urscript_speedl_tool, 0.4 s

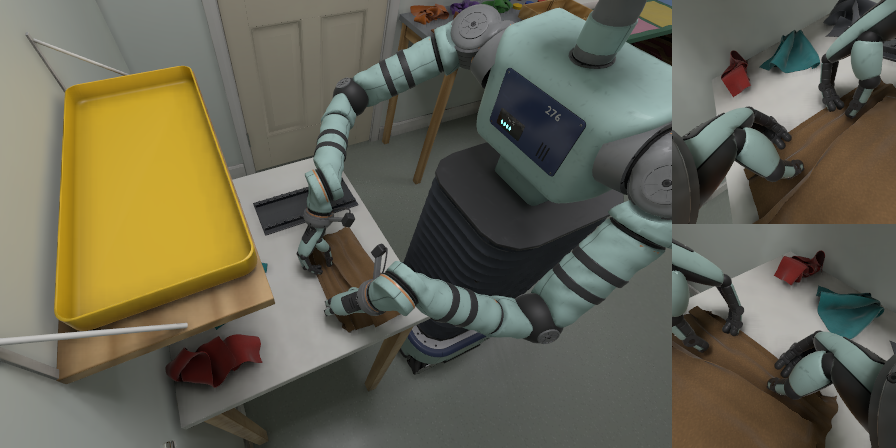R -9 693 389, 43 88 -18, -82 30 -48, 12, tips 13 26 105, 17 53 105, 4 49 103. L 37 692 303, 4 91 42, 92 -19 33, 28, tips 13 -18 104, 18 -60 105, 4 -57 104. Base. Camera 709, 2 80 59, 100 -3 0

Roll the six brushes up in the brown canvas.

speedl(in_tool([-0.002, -0.001, 0.003, -0.37, 0.01, -0.16]), a=5) # right
rq_move(201) # right
set_thumb([0.000, 0.000, 0.000]) # right
set_index([0.000, 0.000, 0.000]) # right
set_middle([-0.002, 0.005, 0.003]) # right
speedl(in_tool([-0.004, 0.001, 0.004, 0.23, -0.02, 0.09]), a=5) # left
rq_move(152) # left
set_thumb([0.000, 0.000, 0.000]) # left
set_index([0.000, 0.000, 0.000]) # left
set_middle([-0.002, -0.009, 0.003]) # left
set_base([0.000, 0.000, 0.000])
